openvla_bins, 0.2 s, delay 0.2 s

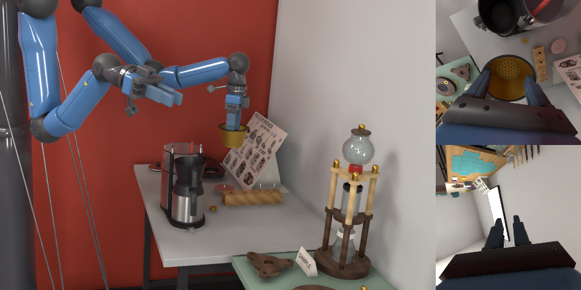R -107 -110 1212, 80 40 -45, 56 -19 81, 23. L 52 -58 1758, -7 96 27, 25 -25 94, 70. Base. Camera 781, 7 -96 -28

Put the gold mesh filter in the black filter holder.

128 128 128 128 128 128 63 128 128 128 128 128 128 204 122 131 128
